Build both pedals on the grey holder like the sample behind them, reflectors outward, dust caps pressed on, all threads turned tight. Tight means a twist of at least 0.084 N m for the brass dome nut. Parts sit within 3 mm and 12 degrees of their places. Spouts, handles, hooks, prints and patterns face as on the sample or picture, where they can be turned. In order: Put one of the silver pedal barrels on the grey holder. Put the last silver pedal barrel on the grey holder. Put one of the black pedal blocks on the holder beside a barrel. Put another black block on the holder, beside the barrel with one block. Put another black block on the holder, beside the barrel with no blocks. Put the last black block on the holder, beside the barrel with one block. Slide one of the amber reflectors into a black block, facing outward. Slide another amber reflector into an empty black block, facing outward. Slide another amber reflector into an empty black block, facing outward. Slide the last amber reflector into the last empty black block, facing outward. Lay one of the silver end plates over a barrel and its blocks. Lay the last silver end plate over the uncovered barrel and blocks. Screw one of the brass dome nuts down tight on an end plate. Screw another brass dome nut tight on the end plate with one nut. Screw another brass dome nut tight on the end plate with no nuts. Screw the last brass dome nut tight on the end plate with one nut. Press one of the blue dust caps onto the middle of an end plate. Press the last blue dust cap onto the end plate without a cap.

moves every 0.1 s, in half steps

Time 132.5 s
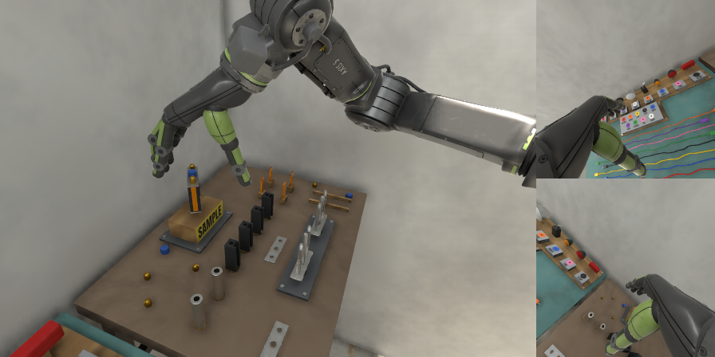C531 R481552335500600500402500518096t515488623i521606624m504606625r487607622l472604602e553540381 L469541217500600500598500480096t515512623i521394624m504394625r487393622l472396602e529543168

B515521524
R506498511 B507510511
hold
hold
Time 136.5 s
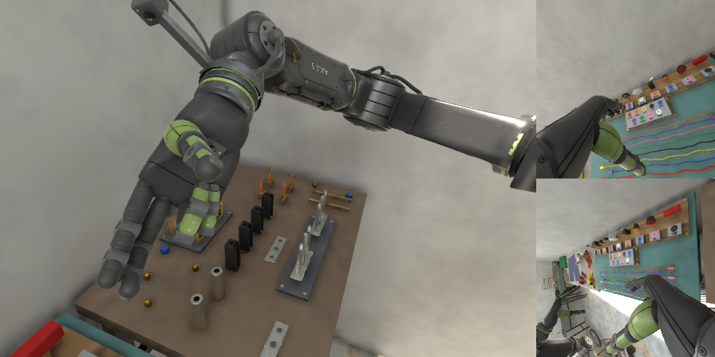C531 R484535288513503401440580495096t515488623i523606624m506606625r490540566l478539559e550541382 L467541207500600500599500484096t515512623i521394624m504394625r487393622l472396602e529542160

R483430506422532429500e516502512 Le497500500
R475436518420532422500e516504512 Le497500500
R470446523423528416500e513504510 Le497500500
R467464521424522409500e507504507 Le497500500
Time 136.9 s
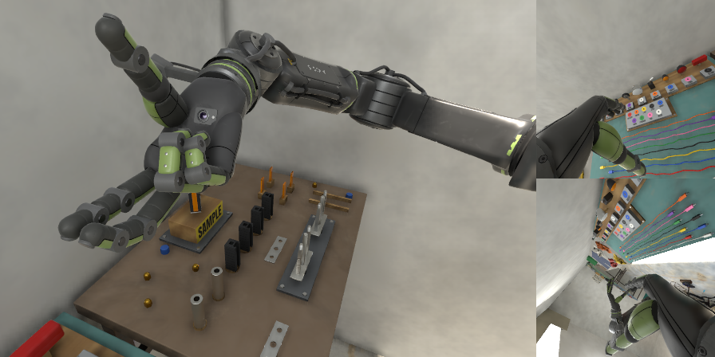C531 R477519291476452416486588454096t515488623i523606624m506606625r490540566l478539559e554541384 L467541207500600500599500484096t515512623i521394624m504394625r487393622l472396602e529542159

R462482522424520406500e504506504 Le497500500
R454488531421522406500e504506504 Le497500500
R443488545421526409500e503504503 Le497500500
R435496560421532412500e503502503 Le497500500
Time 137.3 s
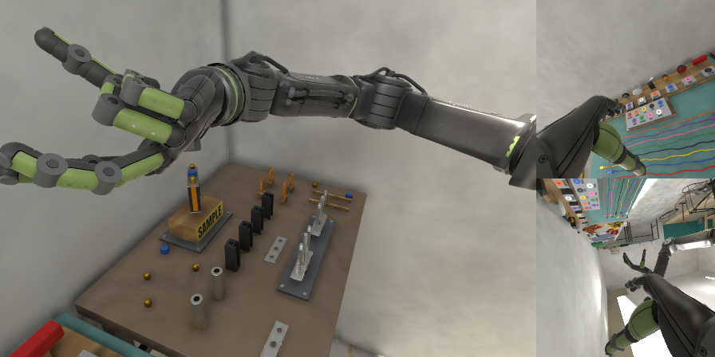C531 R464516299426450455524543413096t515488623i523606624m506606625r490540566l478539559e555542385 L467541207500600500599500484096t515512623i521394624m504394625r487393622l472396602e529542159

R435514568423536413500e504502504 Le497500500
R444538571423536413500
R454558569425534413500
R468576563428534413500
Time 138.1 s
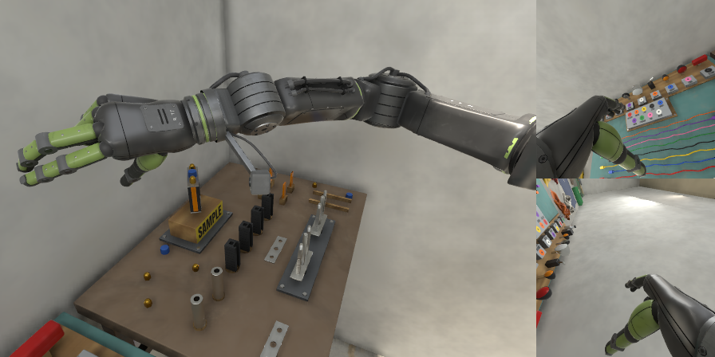C531 R449549326419559507456447427096t515488623i523606624m506606625r490540566l478539560e558541388 L467541207500600500599500484096t515512623i521394624m504394625r487393622l472396602e529542160

R538570556460544437500
R543556557469542448500
R547548555475542454500
R548542551479540458500
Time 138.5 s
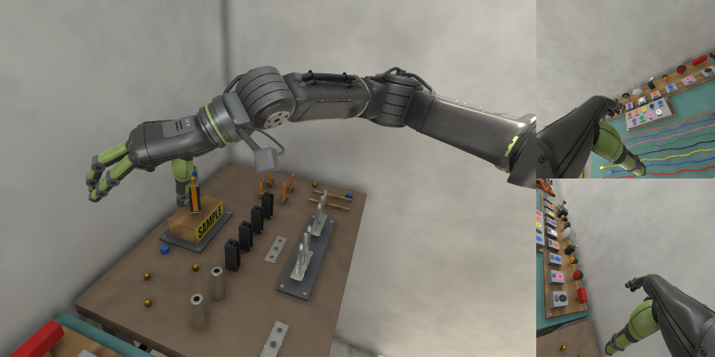C531 R460565340457590508414462465096t515488623i523606624m506606625r490540566l478539560e562542390 L467541207500600500599500484096t515512623i521394624m504394625r487393622l472396602e529542160

R549534544481538462500
R549532538483536465500
R548526534485534469500
R545522528489530473500
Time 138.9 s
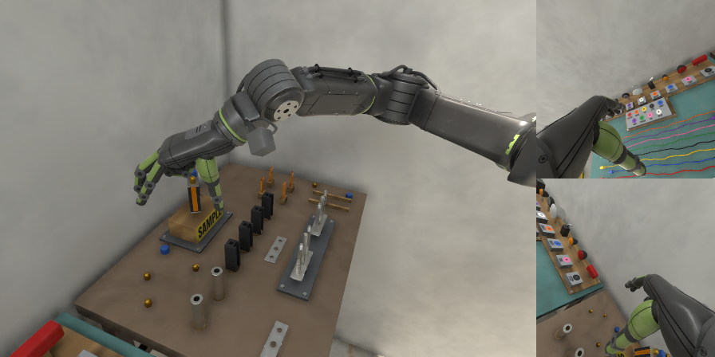C531 R469572347480598505402480490096t515488623i523606624m506606625r490540566l478539560e565541392 L467541207500600500599500484096t515512623i521394624m504394625r487393622l472396602e529542160

R542518523491526478500
R536514520494522480500
R530510515494518483500
R524506512495514487500
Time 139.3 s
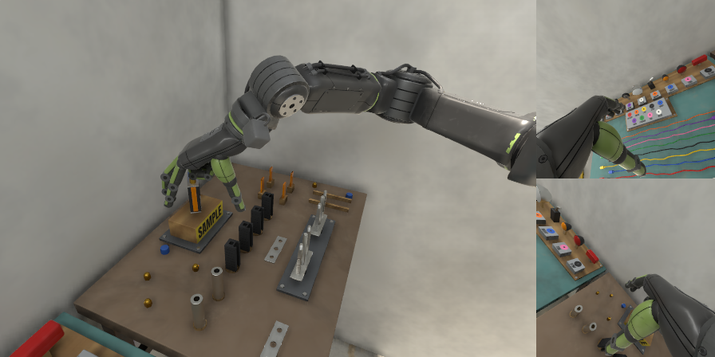C531 R478576352497600501400497508096t515488623i523606624m506606625r490540566l478539560e567541393 L467541207500600500599500484096t515512623i521394624m504394625r487393622l472396602e529542160

R519504509497510492500
R511500505498506496500
hold
R503498500
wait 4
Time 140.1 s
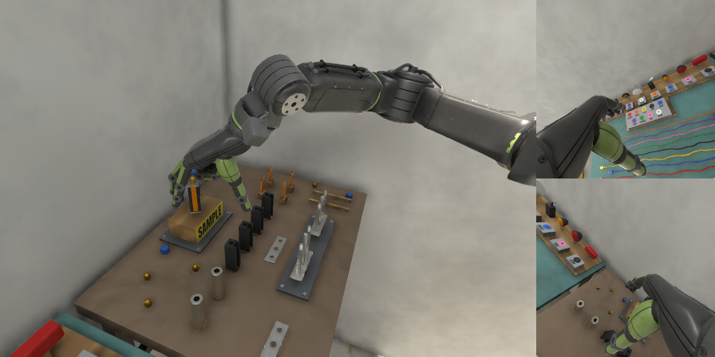C531 R480576353500600500401499512096t515488623i523606624m506606625r490540566l478539560e568541393 L467541207500600500599500484096t515512623i521394624m504394625r487393622l472396602e529542160

R504496498
hold
hold
hold
R501514499t500509501i500487501m500491500
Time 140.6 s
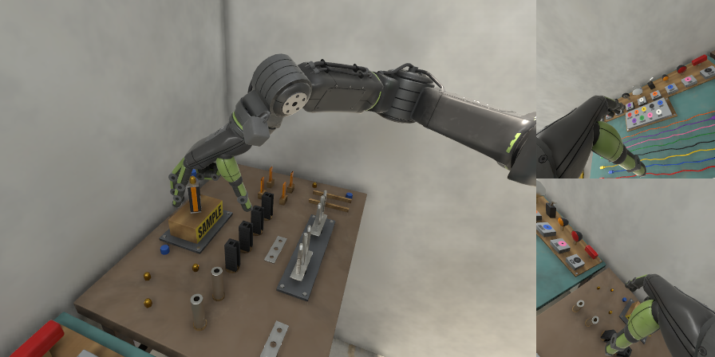C531 R480576353499600500401499512096t515488623i523606624m506606625r490540566l478539560e568541393 L467541207500600500599500484096t515512623i521394624m504394625r487393622l472396602e529542160

R501534499t500512501i500485501m500488500
R501556499t500514501i501487500m500488500
R501570499t500512500i501489500m500488500
R501586499t500512500i500488500m500488500
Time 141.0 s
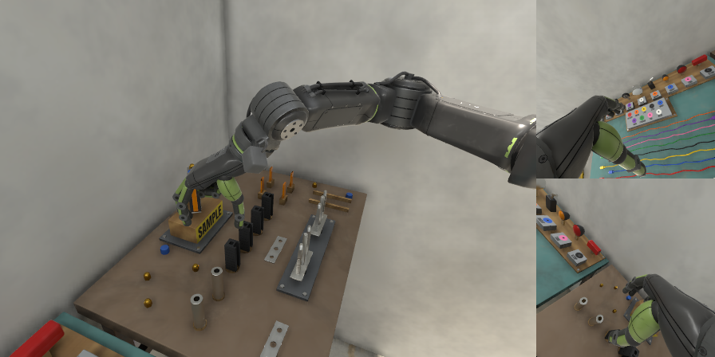C531 R480587352500600500401500512071t515503624i524588625m506592625r490540566l478539560e568545394 L467541207500600500599500484096t515512623i521394624m504394625r487393622l472396602e529542160

R501594499t500512500i500488500m500488500e496528496
R501586499500500500500t500512500i500489500m500488500
R503572500t500510500i500495500m500489500
R503554500t500503500i500496500m500495500
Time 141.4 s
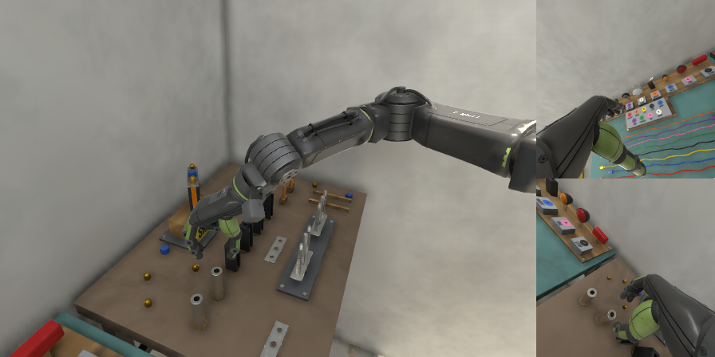C531 R480606352500600500401500512042t515518624i524574625m506576625r490540566l478539560e568551393 L467541207500600500599500484096t515512623i521394624m504394625r487393622l472396602e529542160

R503538500t500502500m500496500
R501518501t500499500i500499500m500499500
Rt500506499i500497499m500496499r500500499l500500499
R501498499t500503500i500499500m500499500r500500501l501500500
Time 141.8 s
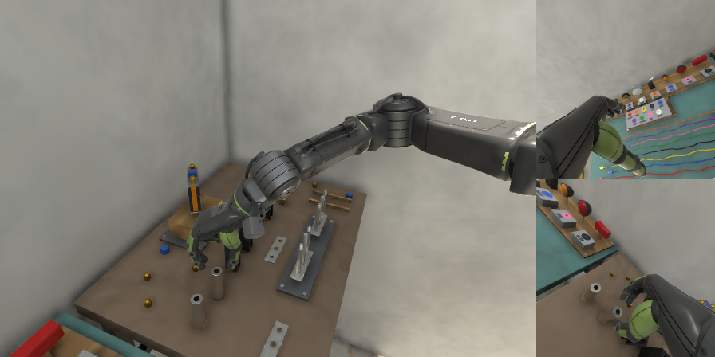C531 R480611352500600500401500512038t515519624i524572625m506573625r490540566l478539559e568553393 L467541207500600500599500484096t515512623i521394624m504394625r487393622l472396602e529542160

Rt500505499i500497499m500497499r499500500
Rt500499500i500501500m500501500r500500501l500500501
Rt500499500
Ri500502501
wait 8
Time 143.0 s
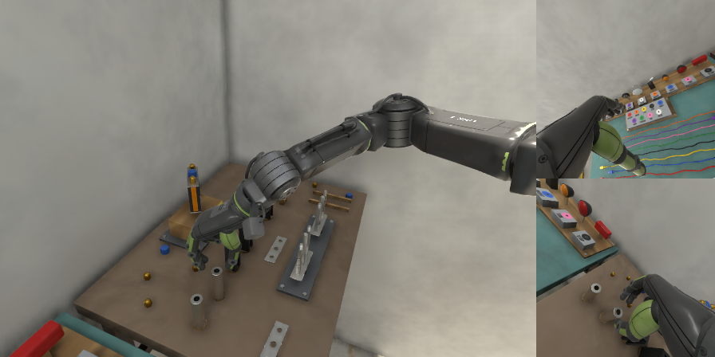C531 R480611352500600500401500512035t515522624i524572626m506572625r490540566l478539560e568553393 L467541207500600500599500484096t515512623i521394624m504394625r487393622l472396602e529542160

R501508501
R503520503
R501530501
R501532501
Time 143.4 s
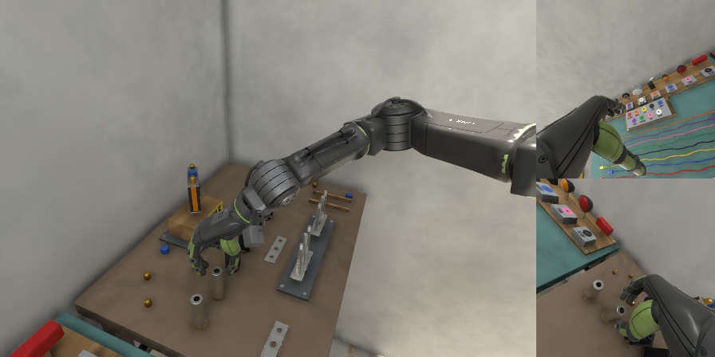C531 R480615352500600500401500512035t515522624i524572626m506572625r490540566l478539560e568555393 L467541207500600500599500484096t515512623i521394624m504394625r487393622l472396602e529542160

R501526501
R503518500
hold
R503500500
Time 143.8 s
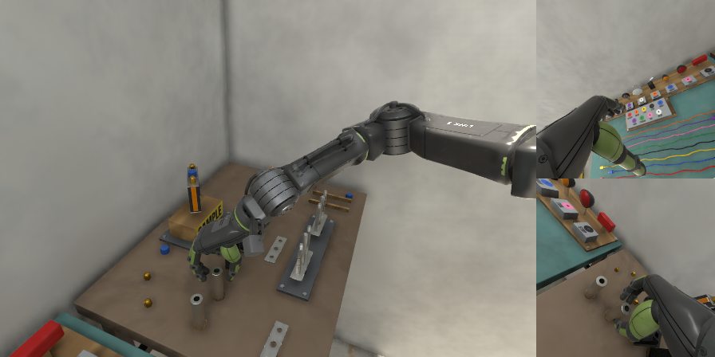C531 R480620352500600500401500512035t515522624i524572626m506572625r490540566l478539560e568557392 L467541207500600500599500484096t515512623i521394624m504394625r487393622l472396602e529542160

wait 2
Rt500504501i500494500m500496501
hold
Rt500505500i500494500m500495500
Rt500506500i500494500m500494500
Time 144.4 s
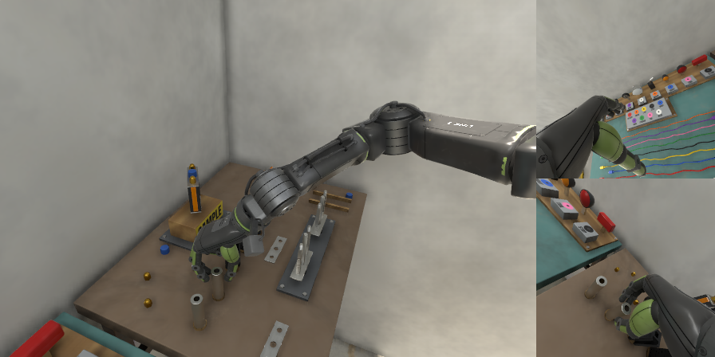C531 R480620352500600500401500512026t515526625i524566626m506568626r490540566l478539560e568557392 L467541207500600500599500484096t515512623i521394624m504394625r487393622l472396602e529542160

Rt500506500i500494500m500494500
Rt500505500i500494500m500494500
Ri500494500m500494500
Rt500500499i500499499m500494499
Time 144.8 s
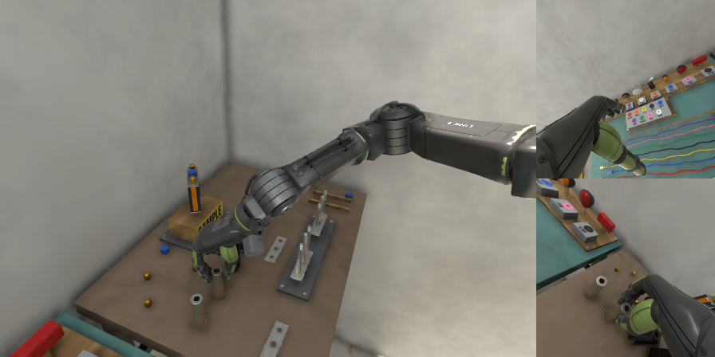C531 R480620352500600500401500512016t515530625i524561626m506561626r490540566l478539560e568557392 L467541207500600500599500484096t515512623i521394624m504394625r487393622l472396602e529542160

Rt500504499i499497499m500499499
Rt501513497i499494498m500497498r500500498l501500499
Rt502520494i498491497m500495497r500500497l501500497
Rt501517495m500494497
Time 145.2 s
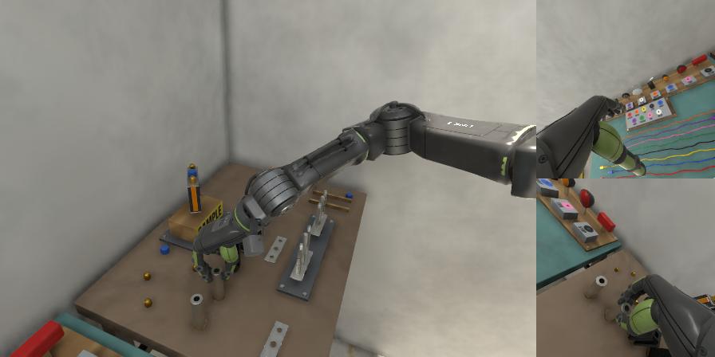C531 R480620352500600500401500512013t515532625i524560626m506560625r490540565l479539559e568557392 L467541207500600500599500484096t515512623i521394624m504394625r487393622l472396602e529542160

R500492500i498491497m500493497r500500497l501500497
R500478500r500500497
R503458500i498490497r500500497l500500498
R507442504t502516495r500500497l500500498
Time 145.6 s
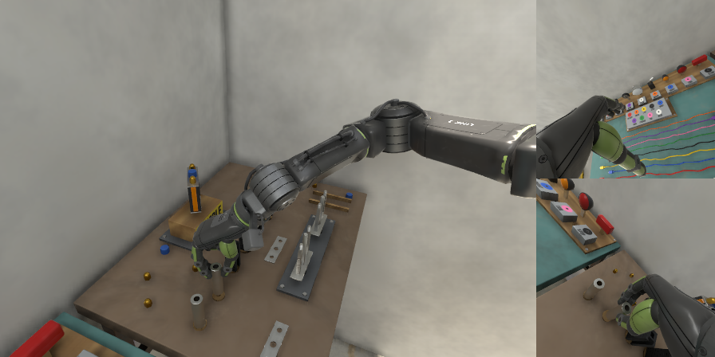C531 R480617352500600500401500512013t515532624i524560626m506560625r490540562l479540556e568556393 L467541207500600500599500484096t515512623i521394624m504394625r487393622l472396602e529542160

R517428511t502518494m499492496r500500497l500500498e516466512
R530420523t502520493i498489496m499491496l500501498
R545420537t502521493i498488496m500490496r500501498l500501498
R558428547t502520493l500501498
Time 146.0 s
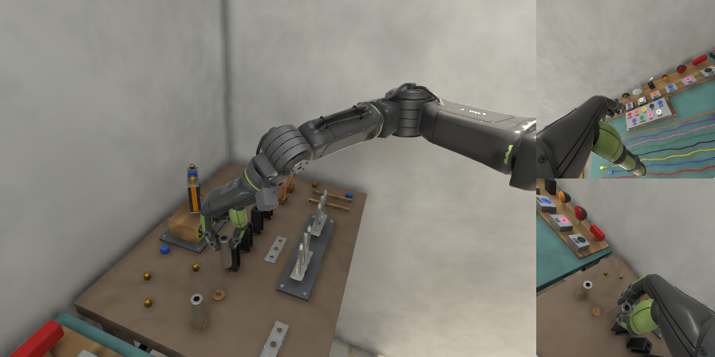C531 R485600357500600500401500512012t515533624i525559626m506560625r491540558l479540553e576548397 L467541207500600500599500484096t515512623i521394624m504394625r487393622l472396602e529542160

R568438553r499501498
R572448557r499501499l500501499
R574456559
R575462560r500502499
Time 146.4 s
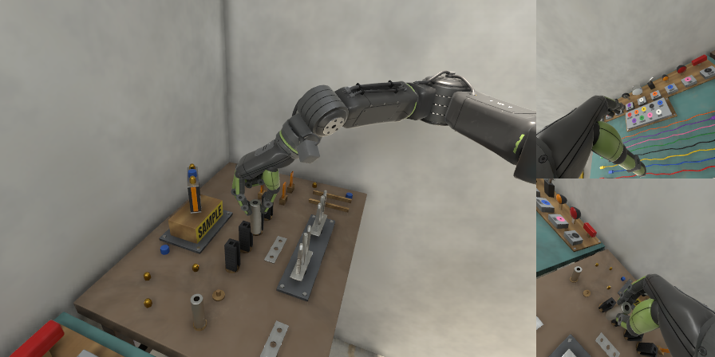C531 R500589370499600500401499512012t515532624i525559626m507560625r490541557l478541551e594544401 L467541207500600500599500484096t515512623i521394624m504394625r487393622l472396602e529542160

R578470563
R578474566
R580480564
R580484564
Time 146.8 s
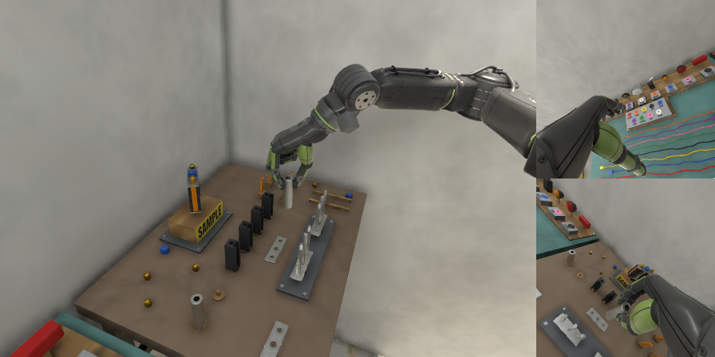C531 R517584384499600500401499512012t515532624i525559626m507560625r490543556l478542551e615542401 L467541207500600500599500484096t515512623i521394624m504394625r487393622l472396602e529542160

R580490564e586500482
R580498564
R572506557
R561512546
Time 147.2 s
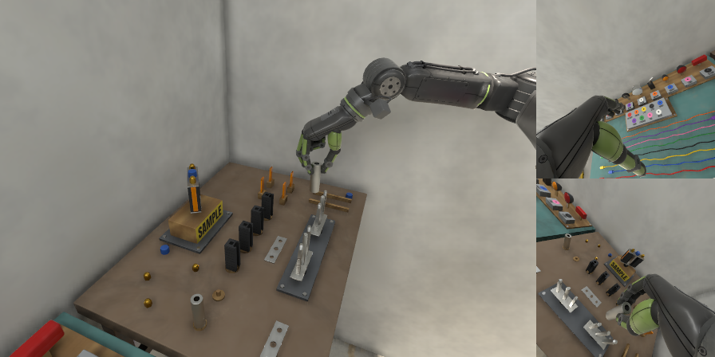C531 R533583398499600500401499512012t515532624i525559626m507560625r490543556l478542551e633541396 L467540207500600500599500484096t515512623i521394624m504394625r487393622l472396602e529543160

R542518531
R523522516
R509518505
R503508500501500499500
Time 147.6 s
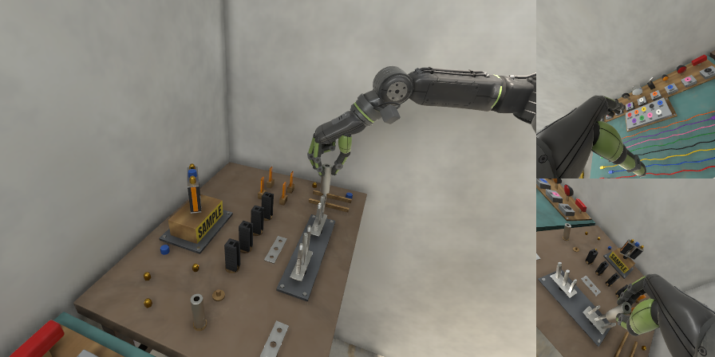C531 R539588403500600500401500512012t515532624i525559626m507560625r490543556l478542551e638541394 L467540207500600500599500484096t515512623i521394624m504394625r487393622l472396602e529543160

Rt503520493m499490495
hold
hold
hold
